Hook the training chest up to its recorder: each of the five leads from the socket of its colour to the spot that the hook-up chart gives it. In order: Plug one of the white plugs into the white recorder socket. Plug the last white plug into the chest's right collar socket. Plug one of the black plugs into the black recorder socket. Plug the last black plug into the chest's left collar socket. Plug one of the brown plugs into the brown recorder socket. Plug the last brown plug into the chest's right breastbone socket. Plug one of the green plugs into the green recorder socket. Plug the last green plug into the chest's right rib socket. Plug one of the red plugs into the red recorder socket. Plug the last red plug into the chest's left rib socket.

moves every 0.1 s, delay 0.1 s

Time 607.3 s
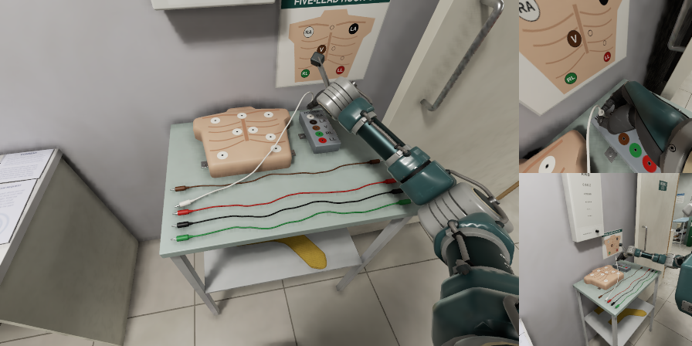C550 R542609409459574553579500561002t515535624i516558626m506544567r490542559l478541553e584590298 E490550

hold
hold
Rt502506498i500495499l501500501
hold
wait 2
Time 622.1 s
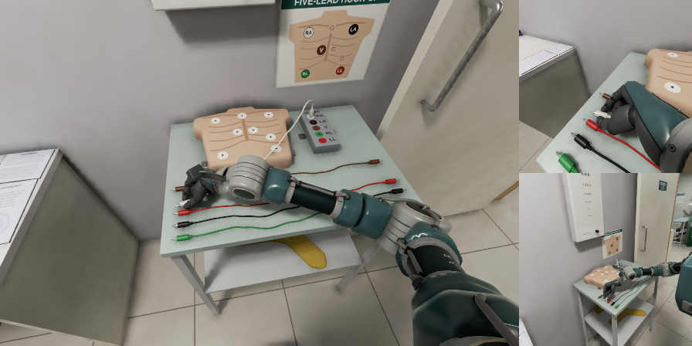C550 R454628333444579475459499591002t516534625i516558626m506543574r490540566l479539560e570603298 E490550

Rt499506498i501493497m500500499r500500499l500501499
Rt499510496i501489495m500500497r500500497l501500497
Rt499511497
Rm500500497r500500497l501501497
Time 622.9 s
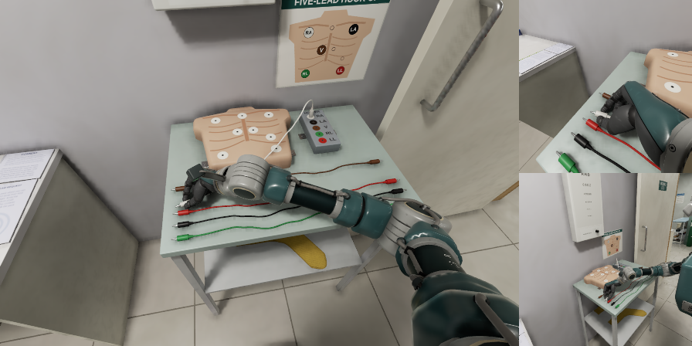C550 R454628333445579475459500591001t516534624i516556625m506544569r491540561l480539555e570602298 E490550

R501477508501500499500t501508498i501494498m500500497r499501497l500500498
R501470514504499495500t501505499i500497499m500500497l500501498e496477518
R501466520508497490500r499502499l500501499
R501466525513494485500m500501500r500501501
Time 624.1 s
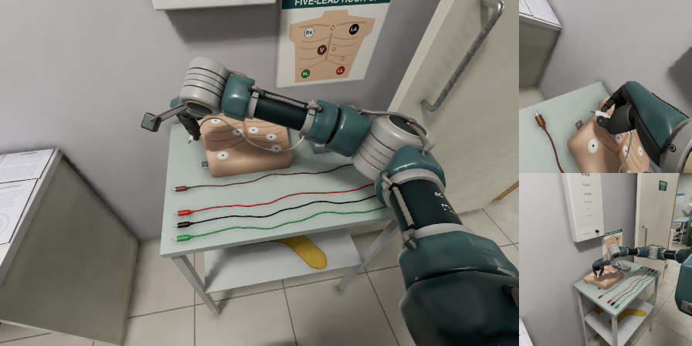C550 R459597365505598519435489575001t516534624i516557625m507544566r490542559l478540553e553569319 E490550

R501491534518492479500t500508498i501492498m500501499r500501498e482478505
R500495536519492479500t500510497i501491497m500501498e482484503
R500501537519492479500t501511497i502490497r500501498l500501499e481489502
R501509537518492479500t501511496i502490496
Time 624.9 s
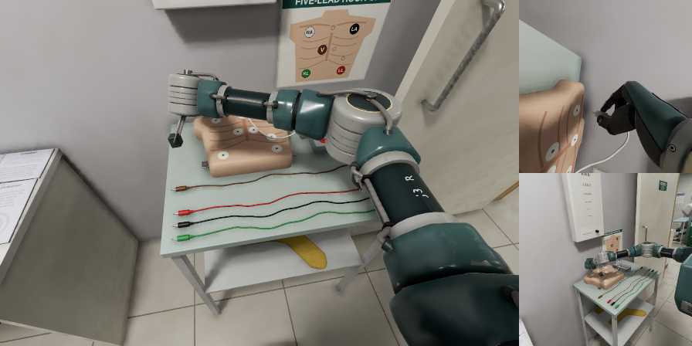C550 R464600397544563564418500557001t516535624i516557625m507545563r490543556l478542551e539560321 E490550

R503517506t500505499i500495499l501500500
R500509501t501504499i500496499m500500501r500499501l501499501
R500504500m500499502r500499502
Rm500499503l500499502
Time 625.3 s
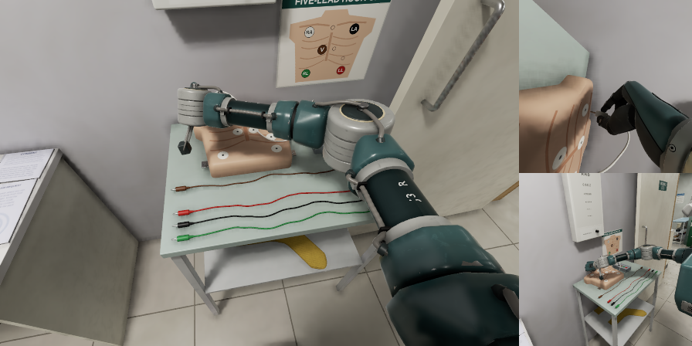C550 R465606400545561565417500556002t516534624i516557626m507545563r490543557l479542552e538564320 E490550

Rr500499502
hold
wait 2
R499503498500500498500
R498507497500500496500
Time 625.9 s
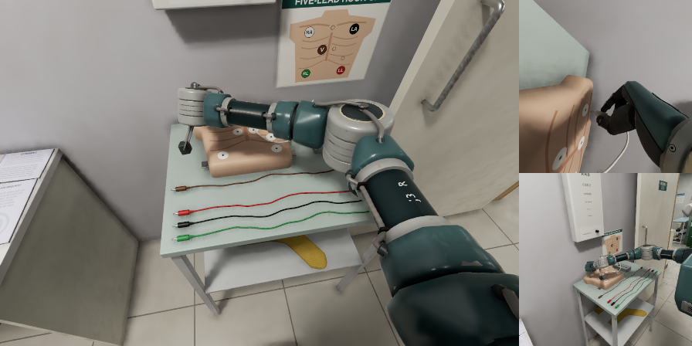C550 R465606400545561565417500556001t517534624i516557626m507544566r490541559l478541553e538564320 E490550

R498507497t500504499m500500501l501500501
R499505498i501496499m500500502r500500501
R500504499
R500504499
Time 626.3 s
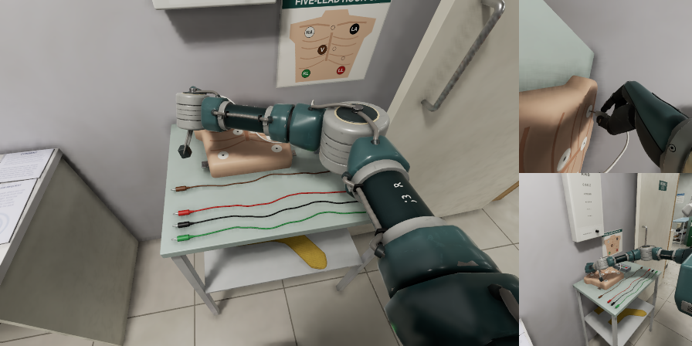C550 R465609399547560565417503556002t517534624i516557626m507544567r490541559l479541554e537565320 E490550

R499503498
R499502498
hold
hold
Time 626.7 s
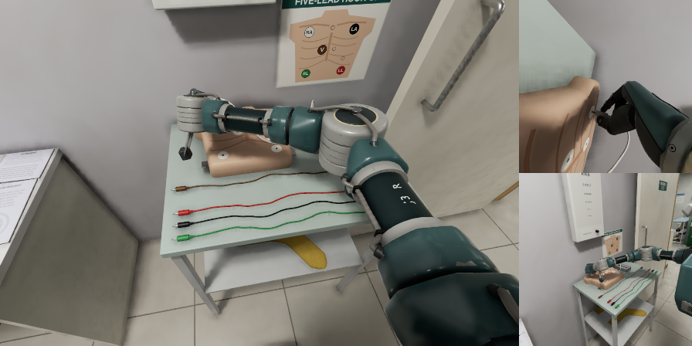C550 R465610399547560565417503556002t517534624i516558626m507544568r490541560l479541554e536566320 E490550

hold
hold
hold
R500502499t501506498i501494498
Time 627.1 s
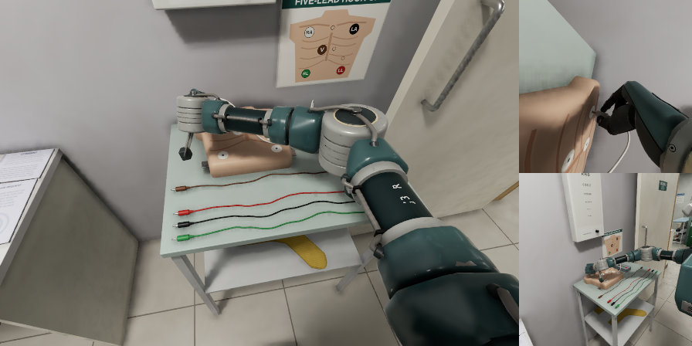C550 R465611399547560565417503556001t516534624i516557626m507544568r490541560l479541554e536566320 E490550

R501504499t501507498i501493498m500500498r499500499l500500499
R501505500t501508498i501492498m500500497r499501498
R501503500t499503499i501496498l500500498
R500502499t498496502i499502501m499500508r500499507l500498506e499499500
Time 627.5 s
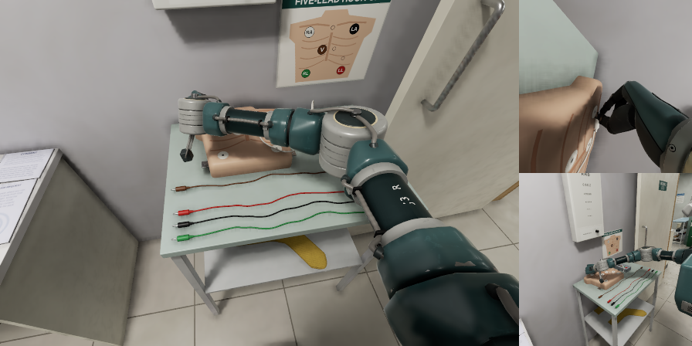C550 R465612399547560565417503556000t517540623i517552624m507544566r490542559l479541554e537567320 E490550

R500502498t498499501i500499501e497498501
Rt498500501i499500501m500500508
Rt499504500i500497500
R499499499
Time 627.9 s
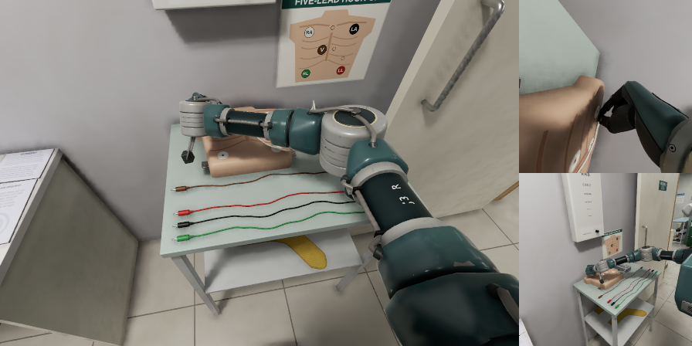C550 R466613399547560565418503556000t515538624i517552625m506544574r490540566l478539559e537566320 E490550

Rt500504500
Rt500502499i500497499
Rt501504498i501495498m500500498r500500498l501501499
Rt501503499i501496499
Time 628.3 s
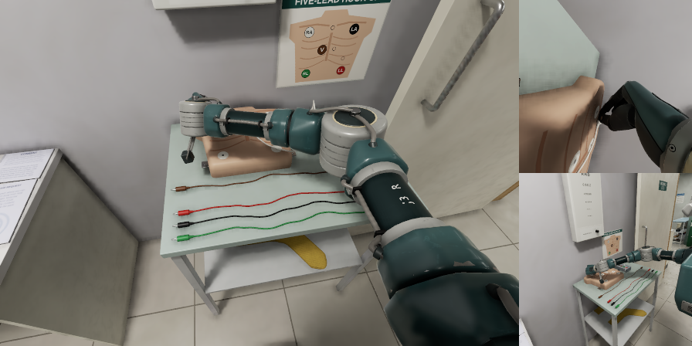C550 R465613399547560565417503556000t515540624i517552626m506544574r490541566l478539560e536566320 E490550

R500499498t501499500i500502500m500500499r500500499l501500499
Rt500493500i499509500m500500501r500500501l500500501
Rt500491500i498511499
Rl500500501
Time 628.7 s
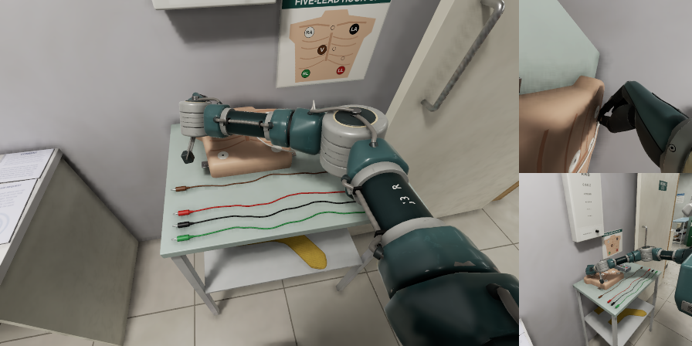C550 R466613399547560565417503556000t515536624i516554626m506544573r490541565l479539559e537566320 E490550

Ri499507500
hold
hold
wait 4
R498495498
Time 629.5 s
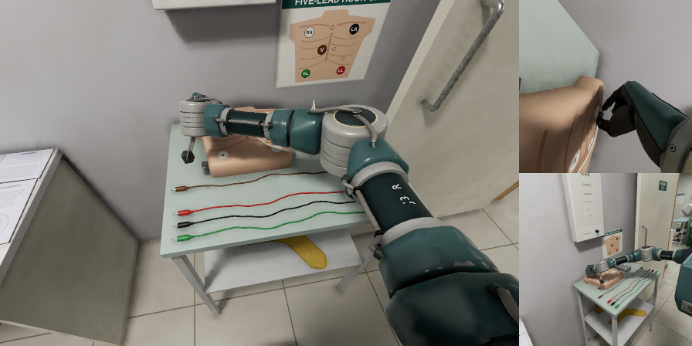C550 R466613399547560565417503556008t515531624i515563625m507544574r490541566l479539560e537566320 E490550

R497490496
R496482494
R496477492
R495474492
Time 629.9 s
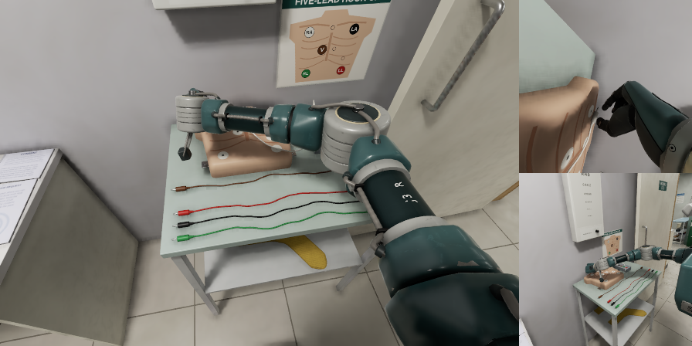C550 R465608398547560565417503556008t515531624i515563625m507544574r490541566l479539560e537565320 E490550

R495475492
R495482494
R497488496
R498494497
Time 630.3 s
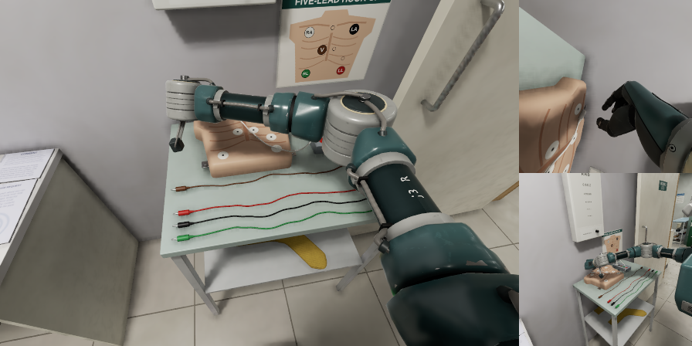C550 R463599395547560565417503556008t515531624i515563625m507544574r490541566l479539560e537560321 E490550

R499496498
hold
hold
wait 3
R500501500500501502500
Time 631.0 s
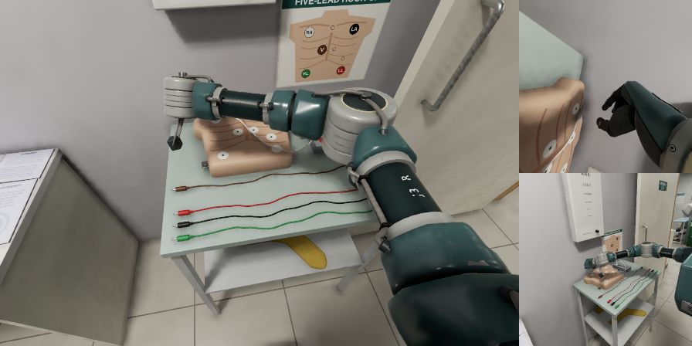C550 R463598395547560565417503556008t515531624i515563625m507544574r490541566l479539560e537559321 E490550

R501502501499503505500
R502502502497507510500e499503500
R502501502496510514500
R502500502495512518500
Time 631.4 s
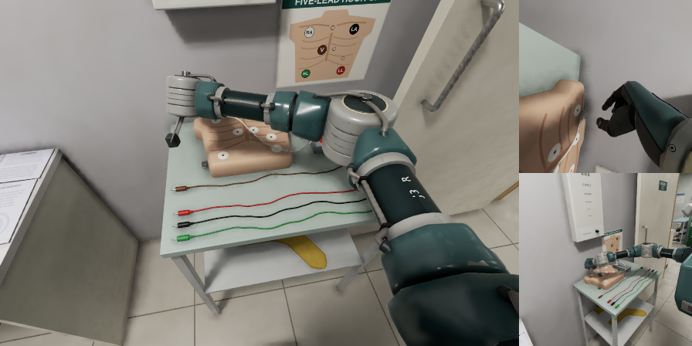C550 R463599396544566560422496562008t515531624i515563625m507544574r490541566l479539560e537560321 E490550

R503501503494514521500
R504501504494516523500
R504501503494516524500
R503501503494515524500e504510499
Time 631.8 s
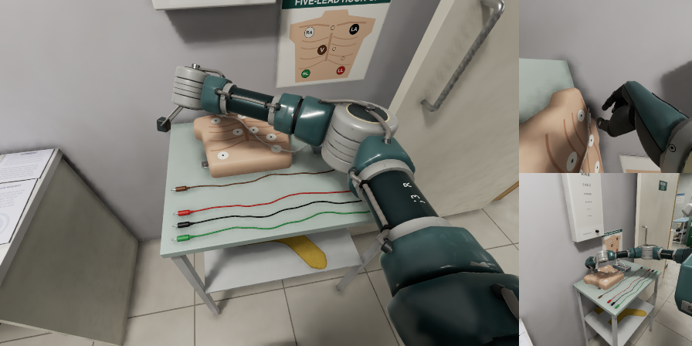C550 R464601397532583546440480578008t515531624i515563625m507544574r490541566l479539560e539564320 E490550

R504501503494515523500
R504502503494516523500
R505502503494516523500
R504502503494516523500
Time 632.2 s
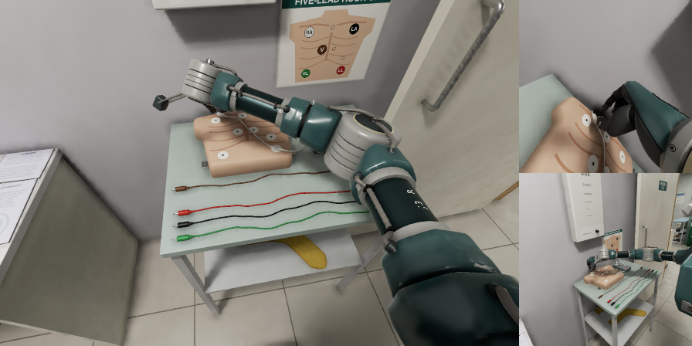C550 R465602398510594533468472591008t515531624i515563625m507544574r490541566l479539560e541569320 E490550

R505502503494515523500
R505503502493515523500e506511497
R505503502494516524500
R504503502494516524500
